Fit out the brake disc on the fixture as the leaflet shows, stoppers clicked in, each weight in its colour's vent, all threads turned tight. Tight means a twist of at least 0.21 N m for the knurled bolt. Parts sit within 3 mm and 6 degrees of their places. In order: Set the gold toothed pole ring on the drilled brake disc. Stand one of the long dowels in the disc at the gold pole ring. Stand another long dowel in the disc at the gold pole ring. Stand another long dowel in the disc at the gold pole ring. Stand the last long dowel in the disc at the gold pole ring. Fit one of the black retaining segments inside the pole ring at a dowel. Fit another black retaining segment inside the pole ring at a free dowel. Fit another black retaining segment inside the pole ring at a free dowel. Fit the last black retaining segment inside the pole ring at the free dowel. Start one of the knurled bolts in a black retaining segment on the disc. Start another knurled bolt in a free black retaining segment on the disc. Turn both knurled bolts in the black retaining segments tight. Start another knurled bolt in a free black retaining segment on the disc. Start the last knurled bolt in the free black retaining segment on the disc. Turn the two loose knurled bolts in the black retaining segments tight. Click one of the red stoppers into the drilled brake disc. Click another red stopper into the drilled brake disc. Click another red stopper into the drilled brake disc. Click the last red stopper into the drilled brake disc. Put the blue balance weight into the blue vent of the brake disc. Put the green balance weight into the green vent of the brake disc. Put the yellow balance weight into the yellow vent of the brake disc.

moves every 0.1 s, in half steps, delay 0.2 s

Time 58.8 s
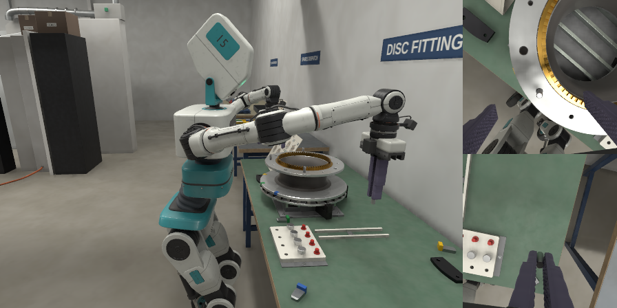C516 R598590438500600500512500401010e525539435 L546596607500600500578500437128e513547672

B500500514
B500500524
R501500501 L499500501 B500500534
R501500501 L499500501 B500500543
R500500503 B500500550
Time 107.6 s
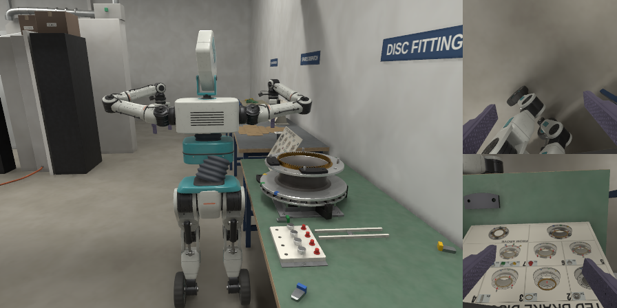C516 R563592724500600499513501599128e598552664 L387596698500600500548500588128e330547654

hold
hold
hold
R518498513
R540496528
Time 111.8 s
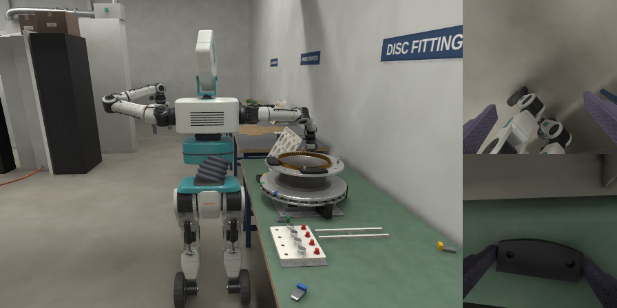C516 R629667728500600500513500599128e597567669 L387596698500600500548500588128e330547654

hold
hold
hold
R500478500
R499450501
R496418507
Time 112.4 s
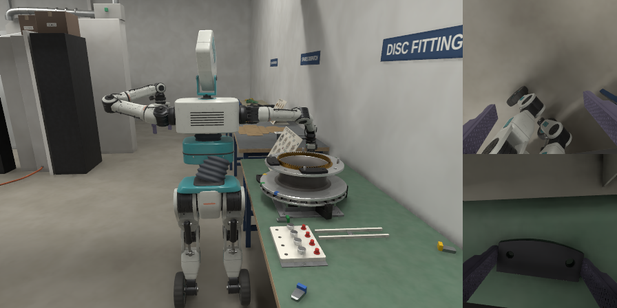C516 R629666728500600499513501599120e598566668 L387596698500600500548500588128e330547654

R490396512
R486386514
R486384514
R483384514500502500500
R480386514e499478501 Le500502500
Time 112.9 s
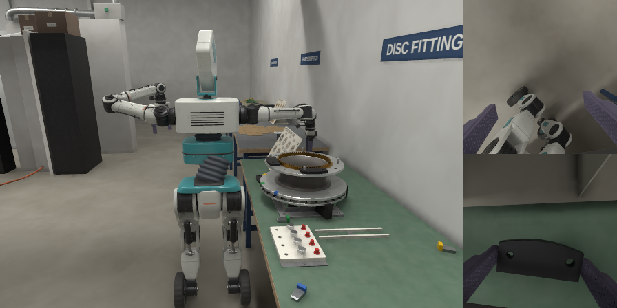C516 R627639731500600500513500599120e600562661 L387596698500600500548500588128e330547654

R477386514500504500500
R473384512501504501500
R467388509500506500500
R460392508500510500500
R442402503500516500500
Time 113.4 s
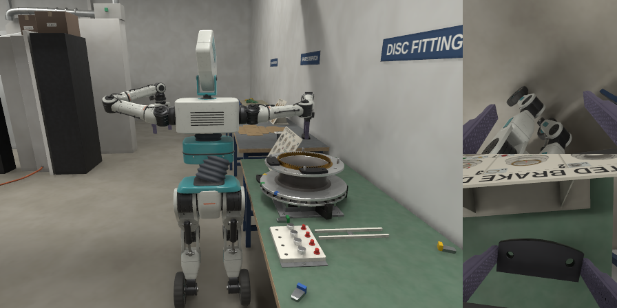C516 R620608734500600500518500598120e599556663 L387596698500600500548500588128e330547654

R424418501500520500500
R405448505500526500500
R391474510499530501500
R385490518500530503500e493484515
R386496528501530501500
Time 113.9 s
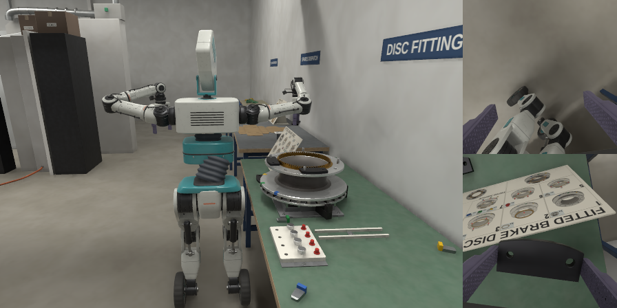C516 R598590735501600500539500592120e598552666 L387596698500600500548500588128e330547654

R389496534501532501500
R387498538500534503500
R389498540500534503500
R390498541500534500500
R396498539500532500500e459472558
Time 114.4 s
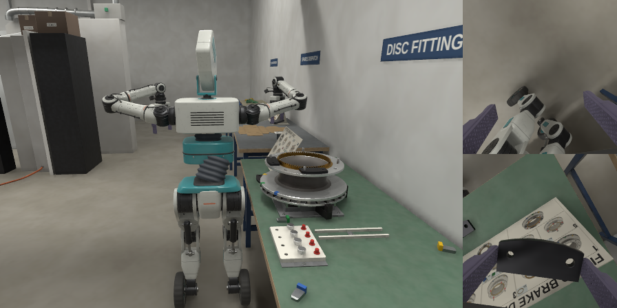C516 R567589744500600500566500575120e592547678 L387596698500600500548500588128e330547654

R409498535501530501500e461474549
R431496527501524501500e469482535
R454496516501514501500
R477498508501506501500
R494498503
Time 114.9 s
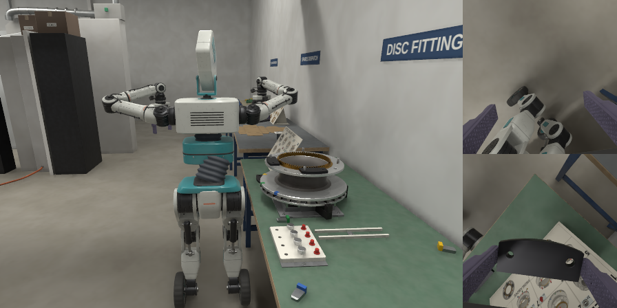C516 R545589752500600500583500557120e583541690 L387596698500600500548500588128e330547654

hold
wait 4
R500496497
hold
hold
hold
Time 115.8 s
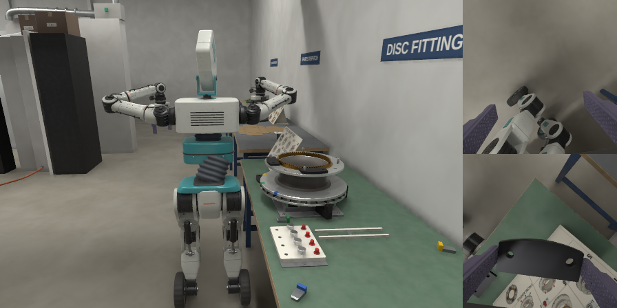C516 R545589753500600500583500556120e582541690 L387596698500600500548500588128e330547654

B497500497
B489500487
B477501473
R503494494 L502498496 B466501459
L502498496 B457502448
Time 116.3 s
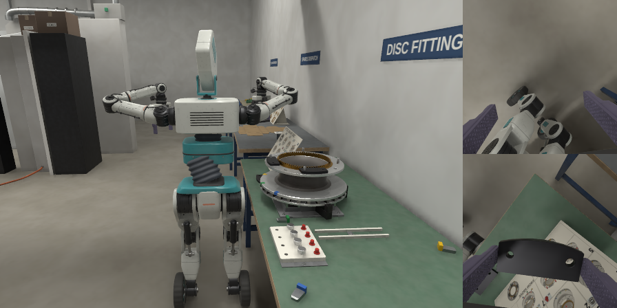C516 R548590748500600499584500554120e583541687 L389596698500600499550500587128e330547654

R502494496500502500500 B450503439
B445503433
B442503429
R500496497 L501500499 B442504429
L500500500 B444504432
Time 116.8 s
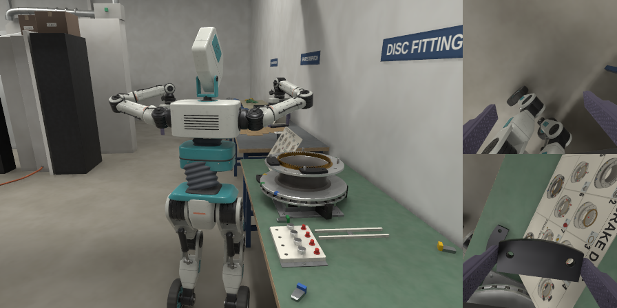C516 R575589692500600499595500530120e593541622 L408596684500600499570500571128e340547657

B449503438
B456503446
B465502457
R498496504 B476501469
R497496506 B487500483
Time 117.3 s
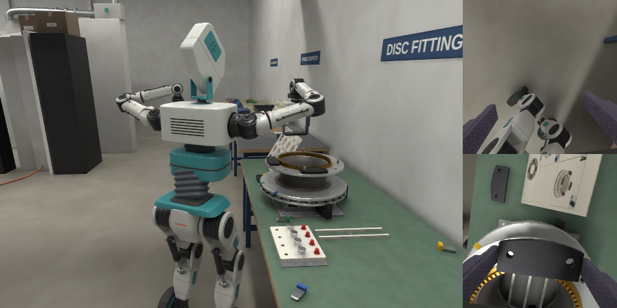C516 R585589638500600500600500508120e587541566 L421596668500600500584500554128e349547658

R498498507 L497502503
hold
L499500501
hold
hold
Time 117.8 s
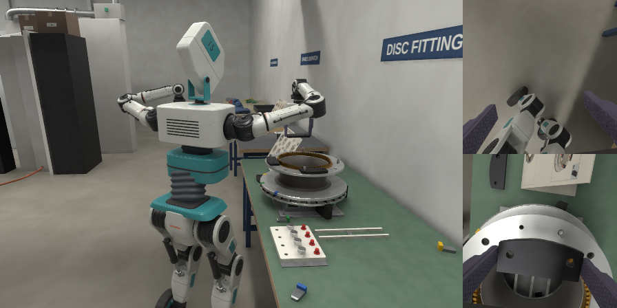C516 R585589632500600499600500505120e586541560 L422596667500600500586500551128e350547658

hold
hold
R499514499
R499532496
R499548496
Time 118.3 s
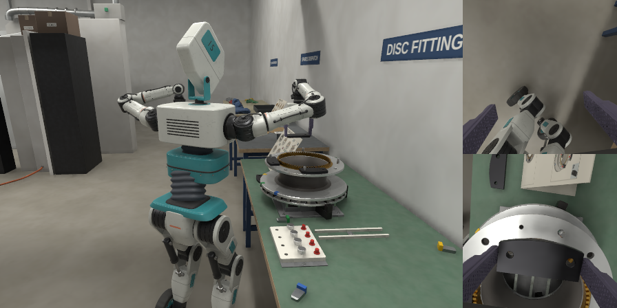C516 R585591632500600500600500505120e586542560 L422596666500600500586500551128e350547658

R499554496
R499546496
R500528497
R499512499
hold
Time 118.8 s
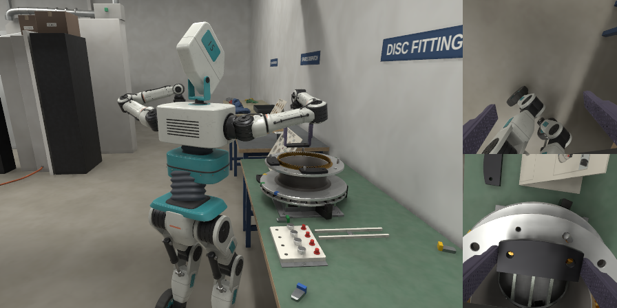C516 R585604631500600499600500505120e587547557 L422596666500600500586500551128e350547658

hold
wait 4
R499494501
hold
R500496500
hold
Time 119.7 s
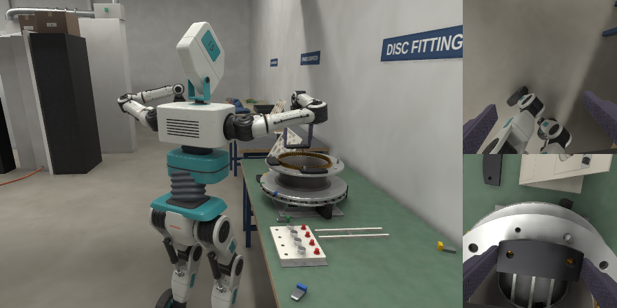C516 R585604631500600499600500505120e587547557 L422596666500600500586500551128e350547658

R500498503
R500498517
R498498530
R498502530
R499504523501498499500
R500506511
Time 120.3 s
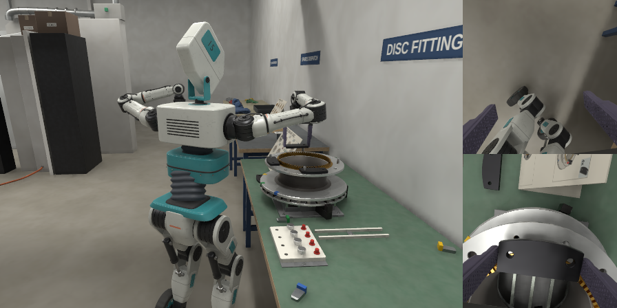C516 R585605636500600499600500505120e586547562 L422596666500600500586500551128e350547658

R500508503
R500510500
R500512500
R500516500
R500518500
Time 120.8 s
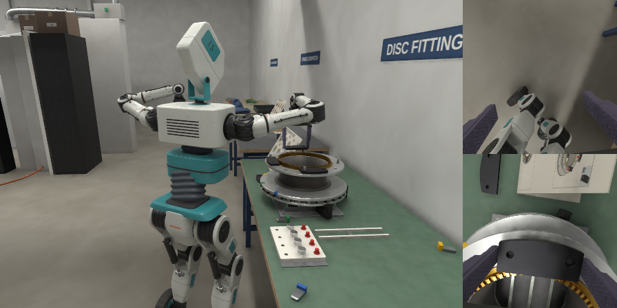C516 R585608638500600500600500505120e586547563 L422596666500600500586500551128e350547658

R499518499
R499518499
hold
hold
R500498500
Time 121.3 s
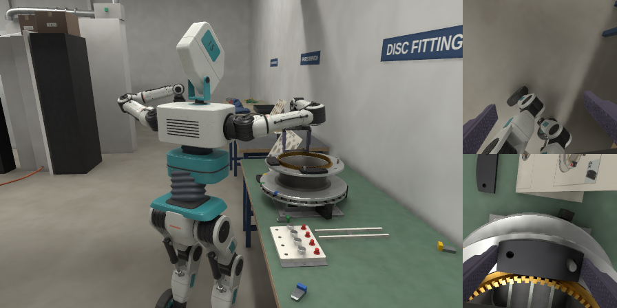C516 R585614638500600500600500506120e587550563 L422596666500600500586500551128e350547658

hold
R500502500500500500510
hold
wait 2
R500496500
R500476500e497484503
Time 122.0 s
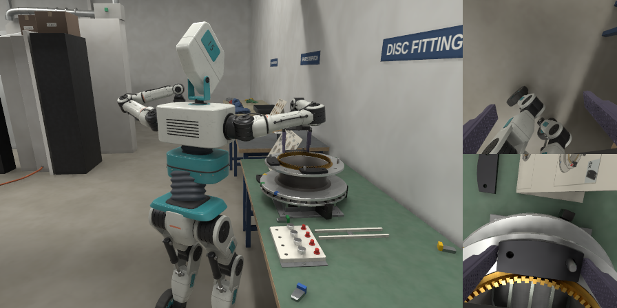C516 R585614638500600500600500505128e587550563 L422596666500600500586500551128e350547658

R498452504500502500500
R489436529499512499500
R477434557499524499500
R450456575500540500500
R426488582500554500500
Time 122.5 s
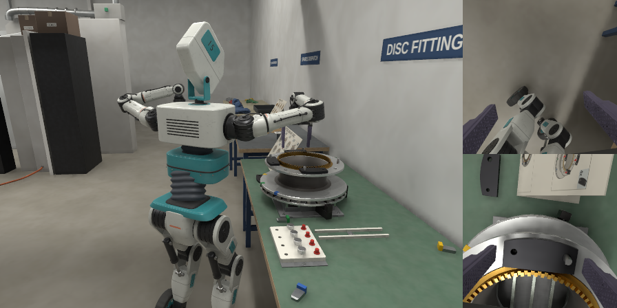C516 R583603642500600500600500499128e584543570 L422596666500600500586500551128e350547658

R416520580500560500500
R418542573501560499500
R429568562501556499500e466512563
R442588552501552499500
R455604537503550500500
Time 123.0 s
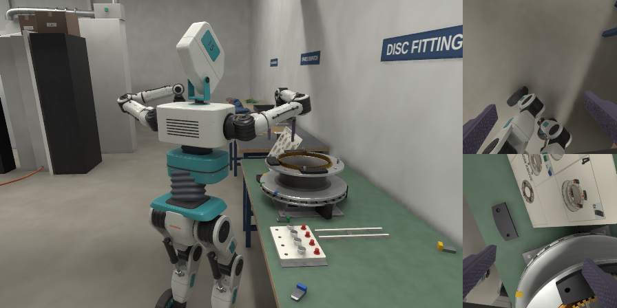C516 R565603662500600499589500453128e576542588 L422596666500600500586500551128e350547658

R463614525503550500500
R463616516501556499500
R462614512500560500500
R459606509501562501500
R462596506503562500500
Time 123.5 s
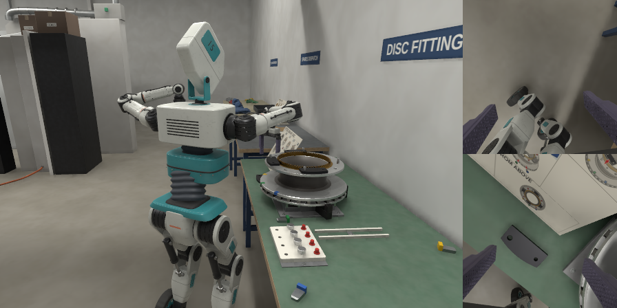C516 R550636672500600499549499413128e568556602 L422596666500600500586500551128e350547658

R469572505501548499500
R477546502501532499500
R489522503501518499500
hold
hold
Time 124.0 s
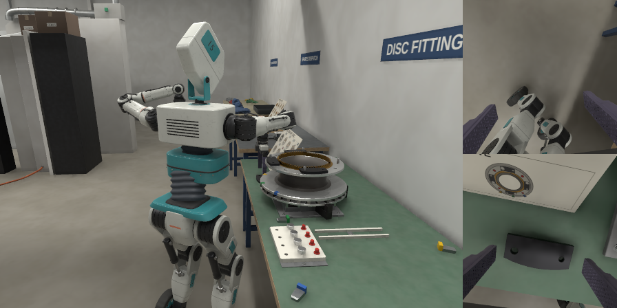C516 R542656673500600499506499400128e564564606 L422596666500600500586500551128e350547658

hold
R500500500
hold
hold
R501502499
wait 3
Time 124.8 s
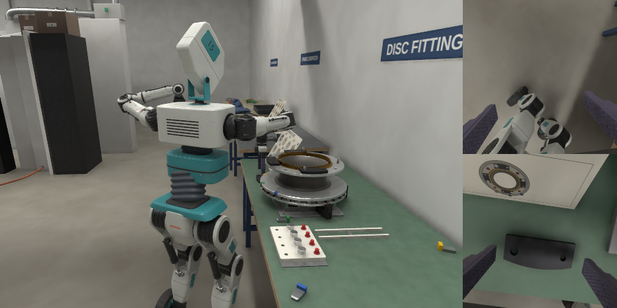C516 R542656673501600500505500400128e564564606 L422596666500600500586500551128e350547658

R499514501
R497530503
R497538503
R497536500501498501500
R497532500
R500526500500500500500
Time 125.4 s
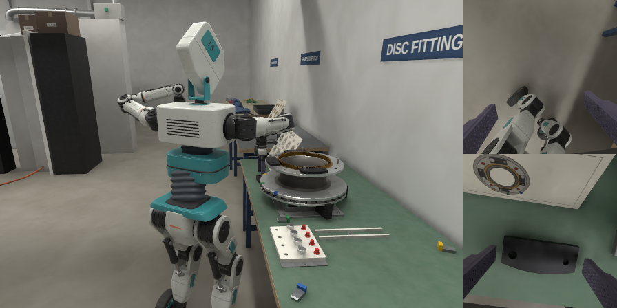C516 R541663674500600500505500400128e563569607 L422596666500600500586500551128e350547658

R500516500
hold
hold
R500498500500500500472
hold
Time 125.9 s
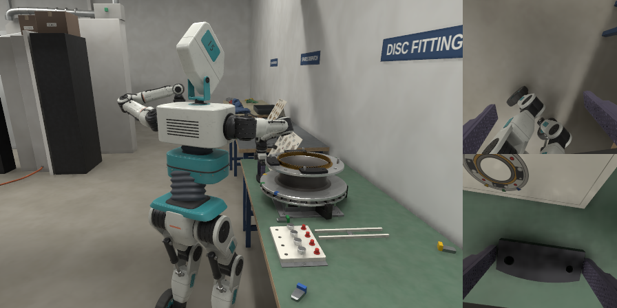C516 R541668674500600500506500400128e562571608 L422596666500600500586500551128e350547658

hold
hold
hold
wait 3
R501476501500498500500
R504448502500490500500
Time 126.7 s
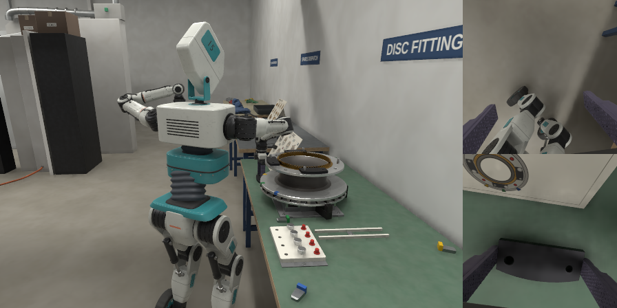C516 R541668674500600500506500400120e562571608 L422596666500600500586500551128e350547658

R513414499501468501500
R521392493500446500500
R530382491500436500500e525436477
R531382489499430501500e522442474
R534384484499428501500e522446468
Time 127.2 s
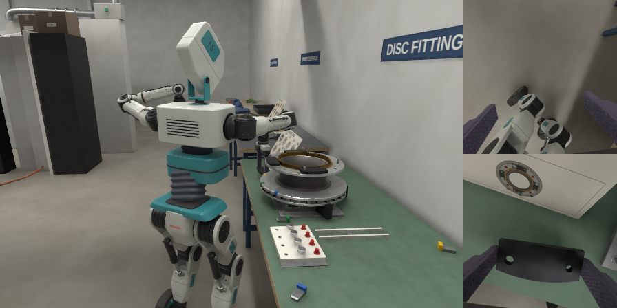C516 R545648673500600500535500407120e567558603 L422596666500600500586500551128e350547658

R539386480500430500500e522450465
R544390474500430500500e522458462
R550396469500430500500e522460457
R556404460500432500500e524464452
R563410451499432501500e524470450
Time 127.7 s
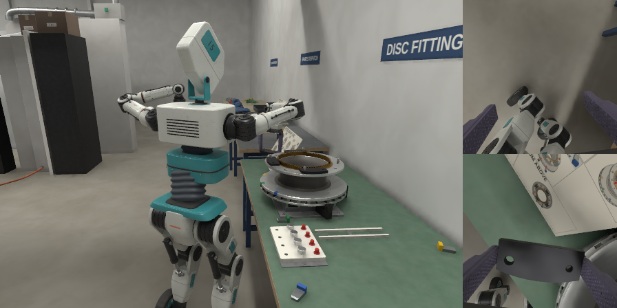C516 R556617667500600500587500451120e574546592 L422596666500600500586500551128e350547658

R572422442499434501500e525478443
R578436437500436500500e527486438
R581450431500440500500e527496433
R584462426499442499500e524500433
R587474423499444499500e521504433
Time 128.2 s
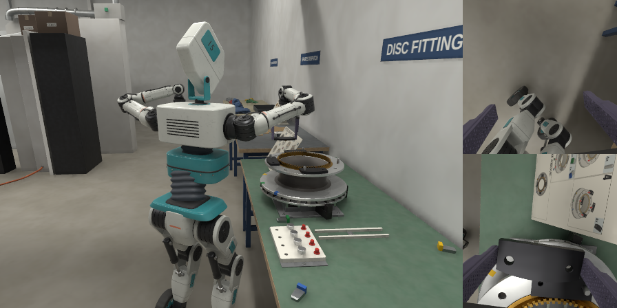C516 R576596652500600500599500513120e582541575 L422596666500600500586500551128e350547658

R588484421500446500500e520510434
R588494421500446500500e517516437
R588500421499444499500e511514439
R585506421499442499500
R585514421500440500500
